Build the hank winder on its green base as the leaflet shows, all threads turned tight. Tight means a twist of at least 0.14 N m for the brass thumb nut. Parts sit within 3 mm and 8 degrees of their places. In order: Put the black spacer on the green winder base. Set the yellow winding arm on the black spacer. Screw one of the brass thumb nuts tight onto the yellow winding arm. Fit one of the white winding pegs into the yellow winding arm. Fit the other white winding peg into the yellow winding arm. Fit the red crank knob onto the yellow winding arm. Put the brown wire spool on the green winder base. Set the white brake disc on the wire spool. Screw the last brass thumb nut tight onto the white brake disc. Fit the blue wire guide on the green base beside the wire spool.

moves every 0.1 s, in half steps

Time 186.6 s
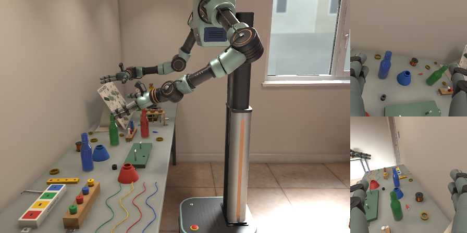C516 R409562653466507406406504534126t500425646i512574647m488574647e507543701 L445569529411529536527468591126t500575645i512426647m488426647e564510498

R502498502 L502496502
hold
hold
L504498502
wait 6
B501502503
B503506511
B506512522
B508519534
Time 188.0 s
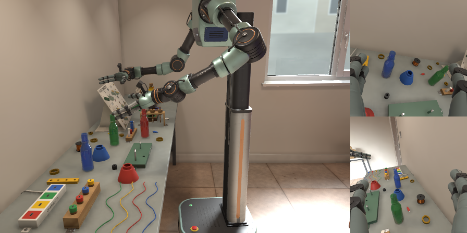C516 R408562649468507405405504532126t500425646i512574647m488574647e504543697 L447569526411529534525469592126t500575645i512426647m488426647e567510496

B511525544
B513530554
B514534561
B515539569
B516541572
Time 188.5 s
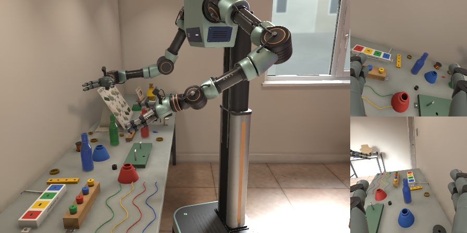C516 R401562603487507401401504513126t500425646i512574647m488574647e485543666 L462569490406529516507468595126t500575645i512426647m488426647e588510483

L506496500 B517544577
B517544578
B517544578
B518544579
B517542575
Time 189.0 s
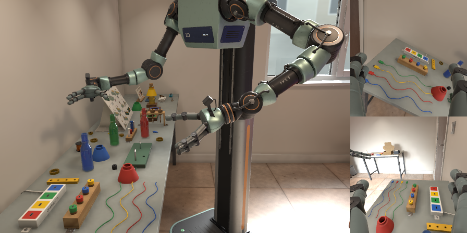C516 R409562526519507402402504481126t500425646i512574647m488574647e469544618 L503569438405529486476468592126t500575645i512426647m488426647e621510472

B515538568
B514534562
B513531557
B511526547
B509520537
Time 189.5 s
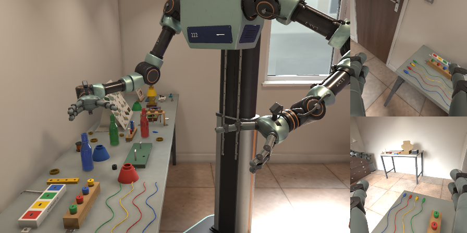C516 R430562476540507409409504460126t500425646i512574647m488574647e467544579 L541570411411529465456468584126t500575645i512426647m488426647e648510471

B506513524
B503507513
hold
hold
hold
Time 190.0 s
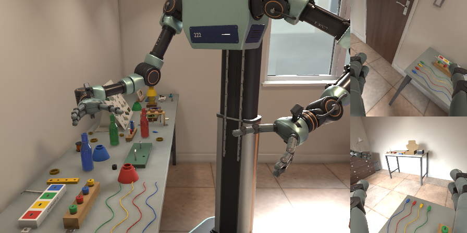C516 R435562467545507411411504455126t500425646i512574647m488574647e468544571 L549569407413529461452468582126t500575645i512426647m488426647e654510472

hold
hold
hold
hold
hold
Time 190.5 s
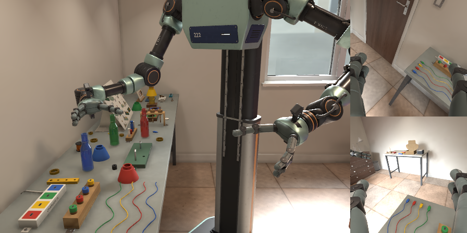C516 R435562466545507411411504455126t500425646i512574647m488574647e468543571 L550570407413529461452468582126t500575645i512426647m488426647e654510472

hold
hold
R499508516506500508500t500507500i500493500m500493500
R499520528515500517500t500512500i500488500m500488500
R498530542527502531500t500511500i500489500m500489500
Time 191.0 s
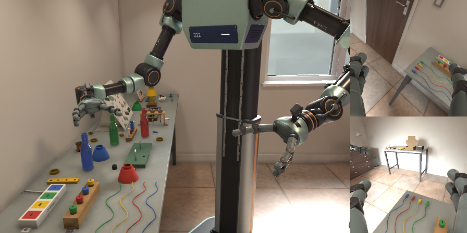C516 R435565469544514411410501456118t500432646i512567647m488567647e468544574 L550569407413529461452468582126t500575645i512426647m488426647e654510472

R498534550540502543500t500509499i500490499m500490499
R498534556550502550500t500507500i500489500m500489500
R500530554554500554500t500506500i500489500m500489500
R500528550554500556500t500506500i500488500m500488500
R498528548554500558500t500507500i500489500m500489500
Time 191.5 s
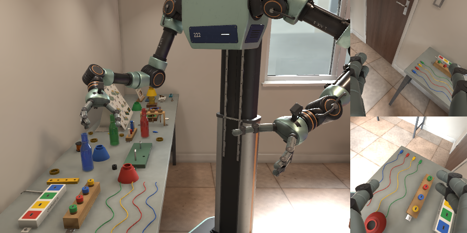C516 R434575483524567430414480452089t500444646i512550647m488550647e474548582 L550569408413529461452468582126t500575645i512426647m488426647e654510472

R498528552552496558500t500507500i500489500m500489500
R498530560552494558500t500508500i500488500m500488500
R497536572550490556500t500508500i500488500m500488500
R497544582548484552500t500509500i500495500m500495500
R495558588535474537500t500509500i500495500m500495500
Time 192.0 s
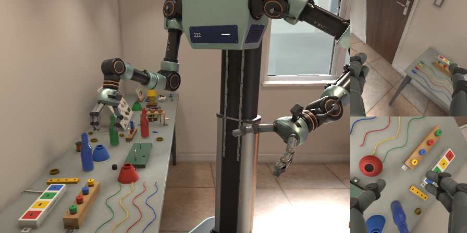C516 R432585501484593467434465434062t500455646i512535647m488535647e493552577 L550569407413529461452468582126t500575645i512426647m488426647e654510472

R491574592523466519500t500509500
R487590589514462499500t500501499
R489596578509462486500t500509498i500491498m500491498
R491604570515464481500t500505500i500499500m500499500
R492604558525468483500t500508499i500496499m500496499
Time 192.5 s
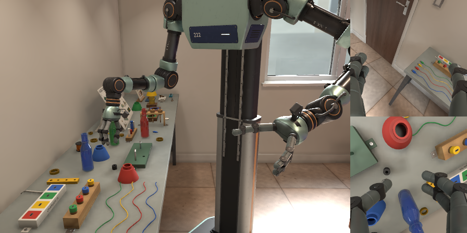C516 R430606521490597476458474413047t500464645i512529646m488529646e488551594 L549569408413529461452468582126t500575645i512426647m488426647e654510472

R494598546532472489500t500501501i500504501m500504501
R499592536534478495500
R501572526524486499500
R501548516
R498526510502498502500
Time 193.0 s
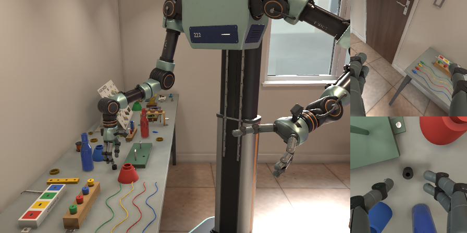C516 R429630531501600499475500403047t500467646i512532647m488532647e484551585 L550569407413529461452468582126t500575645i512426647m488426647e654510472

hold
R500498502500500500500
hold
Rt500504500i500496500m500496500
R502508500t500505500i500494500m500494500
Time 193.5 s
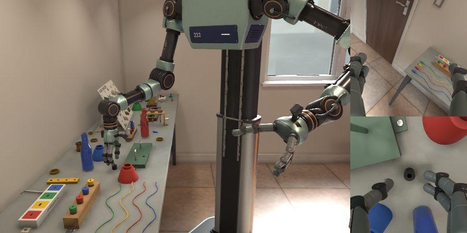C516 R429632532500600500476500403048t500467646i512532647m488532647e484551585 L550569407413529461452468582126t500575645i512426647m488426647e654510472

R504518500t500505500
R504524500t500506500i500494500m500494500
R502526500t500506500i500494500m500494500
R502522500t500506500i500494500m500494500
R502514502t500506500i500494500m500494500
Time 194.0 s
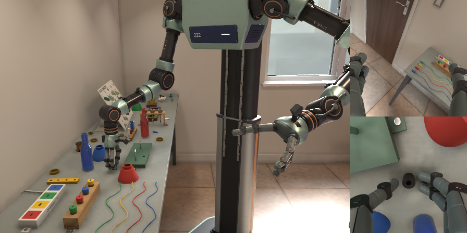C516 R430638531500600500476500403029t500476646i512522647m488522647e484551582 L550569407413529461452468582126t500575645i512426647m488426647e654510472

R500506502t500506500i500494500m500494500
Rt500506500i500494500m500494500
Rt500506500i500494500m500494500
Rt500506500i500494500m500494500
Rt500501500i500494500m500499500
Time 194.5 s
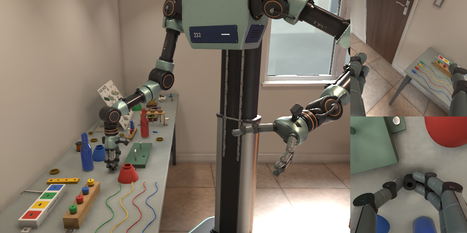C516 R430639531500600500476500403014t500484646i512514647m488515647e484551582 L550569407413529461452468582126t500575645i512426647m488426647e654510472

Rt500502499i500499499m500498499
Rt500507497i500496498m500494498
Rt500511496i500494497m500491497
Rt500511496i500493497
hold
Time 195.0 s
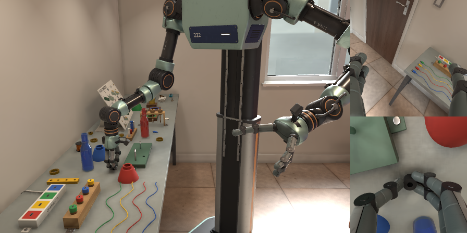C516 R430639531500600500476500403011t500485646i512513647m488514647e484551582 L550569407413529461452468582126t500575645i512426647m488426647e654510472

hold
hold
hold
R500498504
hold
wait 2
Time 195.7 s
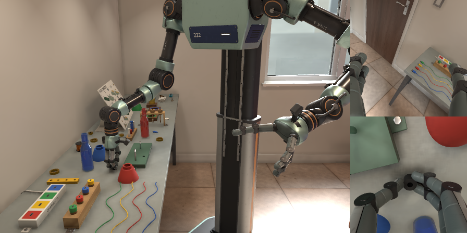C516 R430639532500600500476500403011t500485646i512513646m488514647e484551582 L550569407413529461452468582126t500575645i512426647m488426647e654510472

R502476504500500502500
R504456510498500504500
R515448531490500512500
R528446551485500523500t500511495i500492497m500490496
R541448571483500529500t500513495i500491497m500489496
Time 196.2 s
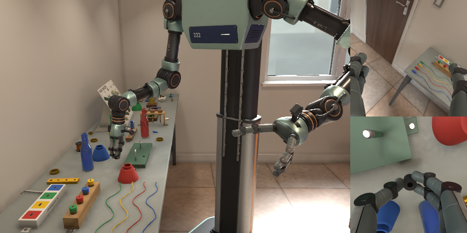C516 R434627539488599493476490403011t500486645i512513646m488514647e492552596 L549569407413529461452468582126t500575645i512426647m488426647e654510472

R551454590485502531500t500513494
R560460606493502520500
R560464612506500498500i500490496
R554472606515500477500t500512495m500488495
R550482598517500467500
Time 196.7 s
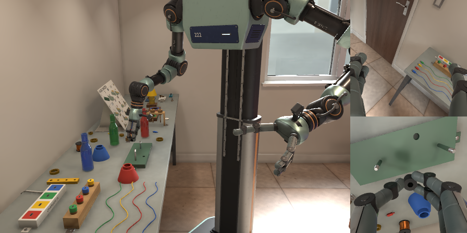C516 R449618566487599495476492403010t500486645i512513647m488514647e502540630 L550569408413529461452468582126t500575645i512426647m488426647e654510472

R541496583513500469500
R526514557509500480500
R513522528504502490500
R506514510
hold
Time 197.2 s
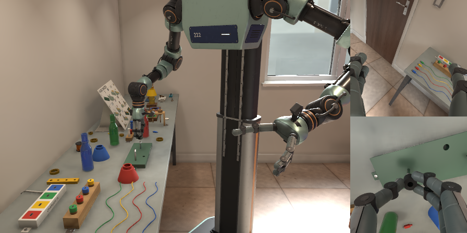C516 R455621576500600500475500403010t500486645i512513646m488513646e496533638 L550569408413529461452468582126t500575645i512426647m488426647e654510472

hold
hold
hold
hold
hold
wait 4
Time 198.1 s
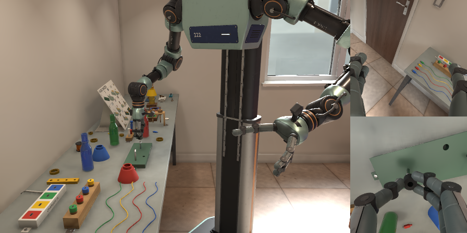C516 R455621576500600500475500403010t500486645i512513646m488513646e496534638 L550569407413529461452468582126t500575645i512426647m488426647e654510472

hold
R500502504498500502500
R500504506496500502500
R500506506496500502500
R500508506496500500500
R500508504496498500500
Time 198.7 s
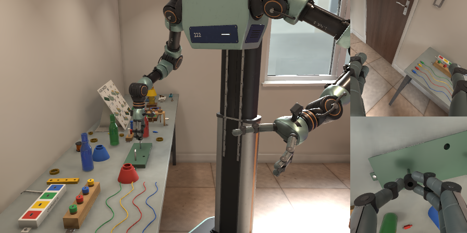C516 R455622577499600497475497403010t500486645i512513646m488513646e496532639 L550569408413529461452468582126t500575645i512426647m488426647e654510472

R498508504496498502500m500490496
R498508502
R500506502
R500504500
R500504500
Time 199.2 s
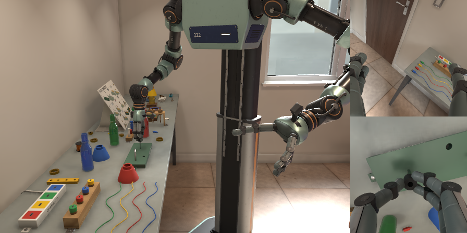C516 R454624578498600495476495403010t500486645i512513646m488513646e497532639 L550569408413529461452468582126t500575645i512426647m488426647e654510472

R500506500t500508497i500492497m500493498
R500510502
R500510502
R500510500
R500510500
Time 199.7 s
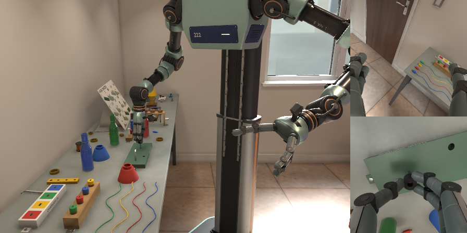C516 R454627577498600495476495403010t500486645i512513646m488514647e498534638 L550569408413529461452468582126t500575645i512426647m488426647e654510472

R500510502
R500510502
R500510502
R500510500
R500510500
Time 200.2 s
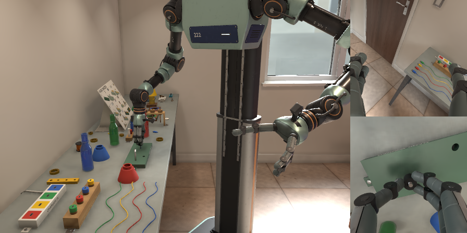C516 R454630577498600495476495403010t500486645i512513646m488514647e499535636 L550569408413529461452468582126t500575645i512426647m488426647e654510472

R500512502
R500512502
R500510502
R500510502
R500510502
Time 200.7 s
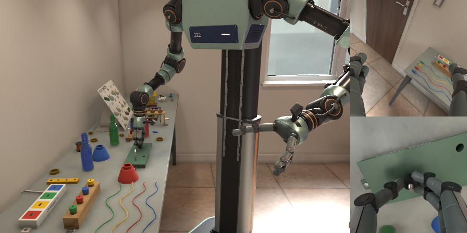C516 R454632578498600495475495403010t500486645i512513646m488514647e500537634 L550569407413529461452468582126t500575645i512426647m488426647e654510472

R500508502
R500504502
R500504502
hold
hold
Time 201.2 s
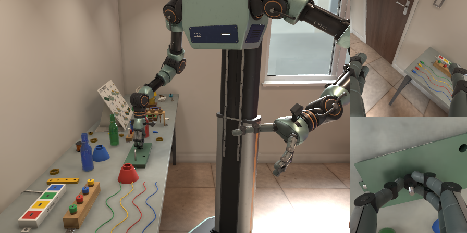C516 R454634578498600495476495403010t500486645i512513646m488514647e501538633 L550569407413529461452468582126t500575645i512426647m488426647e654510472

Ri500493497
Rt500504499i500497499m500497499
Rt500499500i500501500m500501500
Rt500498500i500502500m500502500
R500498502t500497500i500503500m500503500
R500494502500502500500t500496500i500504500m500504500
R500482502t500491500i500510500m500510500
R498468500t500483500i500520499m500519499
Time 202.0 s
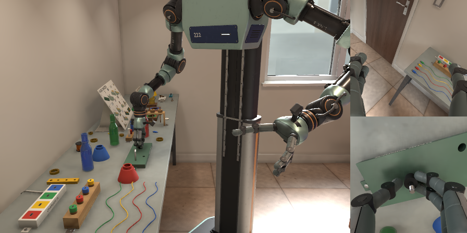C516 R454633578498600496475495403021t500480646i512519647m488519647e500537634 L550569407413529461452468582126t500575645i512426647m488426647e654510472

R494454492498500506500t500484500i500518500
R489444480497500514500i500511500m500511500
R475448461493500522500t500495500m500504500
R462460441493500526500
R457480434493500524500
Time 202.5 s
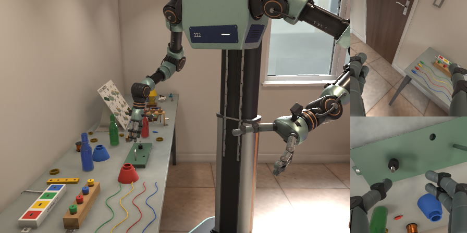C516 R449620570483598491476488404053t500464646i512535647m488535647e501536636 L550569408413529461452468582126t500575645i512426647m488426647e654510472

R464498439495500518500
R472510457496500512500
R483514475496500506500
R492510490
R498504500
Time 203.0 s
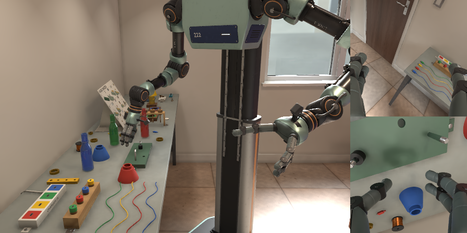C516 R442622559474596488477482404053t500464646i512535647m488535647e504543626 L550569407413529461452468582126t500575645i512426647m488426647e654510472

hold
R502500502
B501500501
B509498506
B523496515
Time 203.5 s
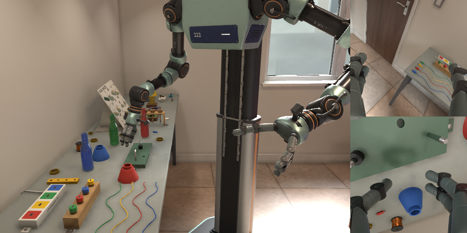C516 R442622558474596488478482404053t500464646i512535647m488535647e503543624 L550569407413529460452468582126t500575645i512426647m488426647e653510472

B538494526
R488504492502500500500 B548493533
B555492537
B553492535
B545493531
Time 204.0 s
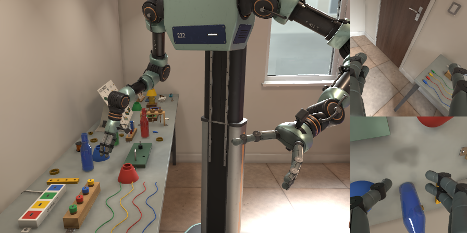C516 R422622527475596485489482402053t500464646i512535647m488535647e477543601 L547570390418530450443468575126t500575645i512426647m488426647e644510467

B533494523
B516497512
hold
hold
hold
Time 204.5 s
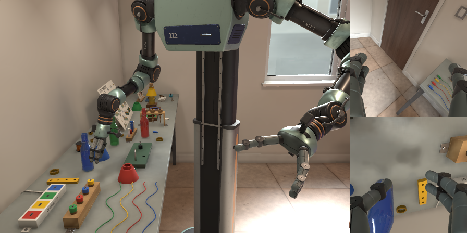C516 R417622516475596484494482402053t500464646i512535647m488535647e468542592 L548569385421529447439468573126t500575645i512426647m488426647e640510466

hold
hold
hold
hold
hold
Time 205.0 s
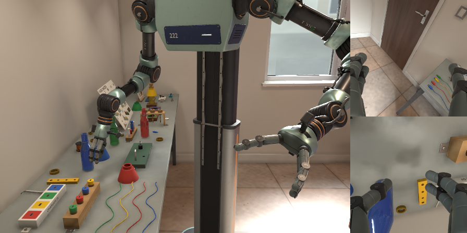C516 R417622515476596484494482402053t500464646i512535647m488535647e468543592 L548569384421529447439468573126t500575645i512426647m488426647e640510465

hold
R493502486502500498500
R483506465502498496500
R462508443504496494500
R441508432506494492500
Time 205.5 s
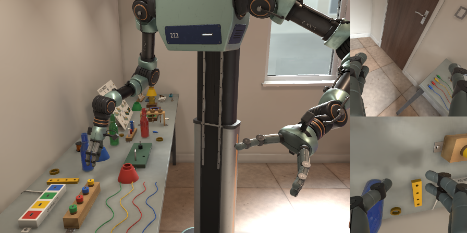C516 R413623509478596485495484401053t500464646i512535647m488535647e465547583 L549569385421529447439468573126t500575645i512426647m488426647e640510465

R416508441508492490500
R399512462512492488500
R398520492515494481500
R415528517517494475500
R445532524513496479500
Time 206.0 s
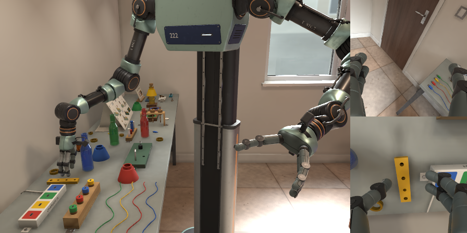C516 R389628501494600496500496400053t500464646i512535647m488535647e442547561 L548569384421529447439468573126t500575645i512426647m488426647e640510465

R475528517508498488500
R494516508
R500504504
hold
hold
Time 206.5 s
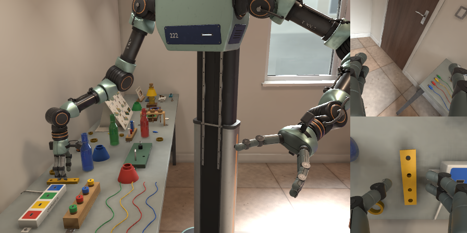C516 R386632504500600499501499400053t500464646i512535647m488535647e438545557 L548569384421529447439468573126t500575645i512426647m488426647e640510466

R500510502502500500500t500505500i500496500m500496500
R502522502i500495500m500495500
R502526500t500506500i500495500m500495500
R502526502t500506500i500495500m500495500
R502520502t500506500i500495500m500495500
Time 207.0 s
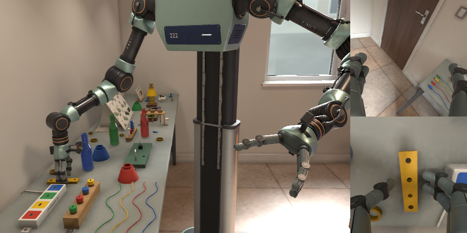C516 R386637504500600501501501400044t500469646i512530647m488531647e439545553 L548569384421529447439468573126t500575645i512426647m488426647e640510466

R500512500t500506500i500495500m500495500
R500506502t500506500i500495500m500495500
Rt500506500i500495500m500495500
Rt500506500i500495500m500495500
Rt500506500i500495500m500495500
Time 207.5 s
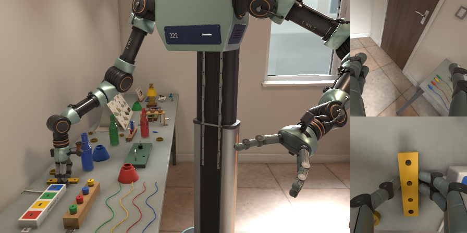C516 R386640504500600500501500400026t500479646i512523647m488523647e438545551 L548569384421529447439468573126t500575645i512426647m488426647e640510466

Rt500501500i500498500m500495500
R500498502t500506498i500496499m500497499
Rt500514494i500490496m500491496
Rt500522490i500484494m500485494
Rt500522490i500483494m500484494
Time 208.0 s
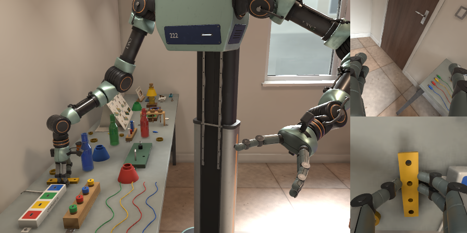C516 R386640504500600500501501400022t500482645i512521646m488521646e438545551 L548569384421529447439468573126t500575645i512426647m488426647e640510466

hold
Rm500484494
hold
R502496502
R506480500498506502500
R514464499496512504500
R532454497490522510500
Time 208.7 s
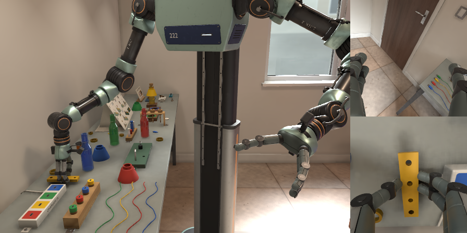C516 R387636503498600499496499400022t500482645i512521646m488521646e440546555 L548569384421529447439468573126t500575645i512426647m488426647e640510466

R552452494483530519500
R570452493477540521500
R582450495471550519500
R590452503470558513500
R595460512474564499500
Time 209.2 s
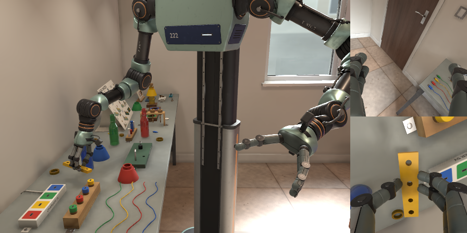C516 R403624502480597485464478409022t500482645i512521646m488521646e460548577 L548569385421529447439468573126t500575645i512426647m488426647e640510466

R597466524480566489500
R594470541485566483500
R586472557489564482500
R575470567490556488500
R559470566488546494500
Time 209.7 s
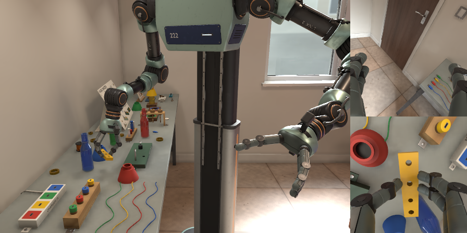C516 R430615513479596482416473453022t500482645i512521646m488521646e479543592 L548569384421529447439468573126t500575645i512426647m488426647e640510465

R538476553490532498500
R521484533494518498500
hold
hold
R498500500
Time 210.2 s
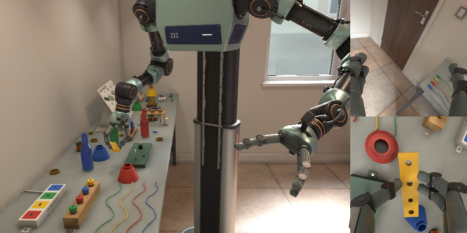C516 R435611521478596481409472468022t500482645i512521646m488521646e483536601 L548569385421529447439468573126t500575645i512426647m488426647e640510466

hold
B498499500
B490494500
B477487500
B464479500
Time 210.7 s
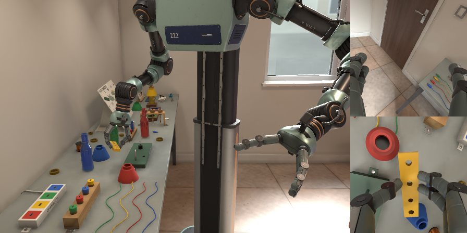C516 R435611523478596481409473468022t500482645i512521646m488521646e483536606 L549570386421530447439468573126t500575645i512426647m488426647e641510471

B456474499
B449471499
B447470500
B449471500
R500500494 B454473500
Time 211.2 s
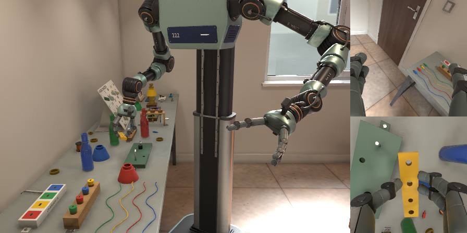C516 R437611557478596481409472468022t500482645i512521646m488521646e485536636 L550569421421529447439468573126t500575645i512426647m488426647e642510501

B463479499
B472484500
B484491500
hold
hold
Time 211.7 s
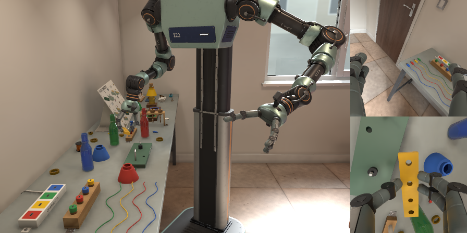C516 R438611573478595480409472469022t500482645i512521646m488521646e486536651 L551568436421529447439469573126t500575645i512426647m488426647e643510516

hold
hold
hold
hold
hold
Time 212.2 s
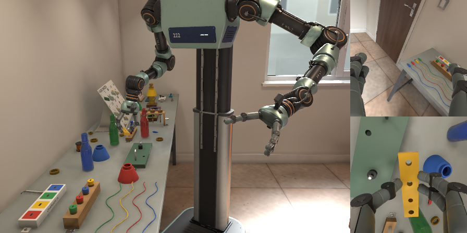C516 R438611571478596481409472468022t500482645i512521646m488521646e486536651 L551569434420529447440468573126t500575645i512426647m488426647e643510515

hold
hold
hold
R510504504502506496500
R524510509504514490500
